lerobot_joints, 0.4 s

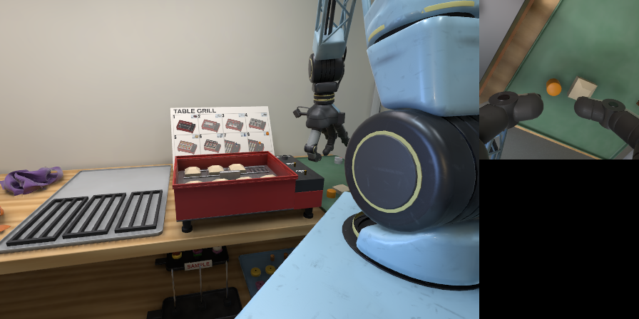R joints 35 15 -23 128 1 31 41, 328 -437 136, -2 -15 -99, -15 -98 15, 30, tips 0 -28 158, 30 124 158, 0 26 160, -30 124 158. Torso joints 456. Base. Camera 66 360 372, 57 -76 -30, -80 -60 0
{"j1.pos": 35.2, "j2.pos": 15.5, "j3.pos": -22.7, "j4.pos": 128.0, "j5.pos": 1.2, "j6.pos": 31.1, "j7.pos": 40.6, "grip.pos": 20, "thumb_x.pos": 0.0, "thumb_y.pos": -28.0, "thumb_z.pos": 157.9, "index_x.pos": 30.3, "index_y.pos": 123.7, "index_z.pos": 157.6, "middle_x.pos": 0.0, "middle_y.pos": 25.6, "middle_z.pos": 160.0, "ring_x.pos": -30.3, "ring_y.pos": 123.6, "ring_z.pos": 158.0, "t1.pos": 456.3, "forward.pos": 0.0, "left.pos": 0.0, "turn_left.pos": 0.0}

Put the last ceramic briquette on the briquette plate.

{"j1.pos": 39.0, "j2.pos": 16.1, "j3.pos": -20.5, "j4.pos": 128.1, "j5.pos": 2.5, "j6.pos": 30.2, "j7.pos": 32.4, "grip.pos": 28, "thumb_x.pos": 0.0, "thumb_y.pos": -35.0, "thumb_z.pos": 157.9, "index_x.pos": 30.3, "index_y.pos": 124.3, "index_z.pos": 157.1, "middle_x.pos": 0.0, "middle_y.pos": 33.6, "middle_z.pos": 160.0, "ring_x.pos": -30.3, "ring_y.pos": 125.1, "ring_z.pos": 157.3, "t1.pos": 456.3, "forward.pos": 0.0, "left.pos": 0.0, "turn_left.pos": 0.0}
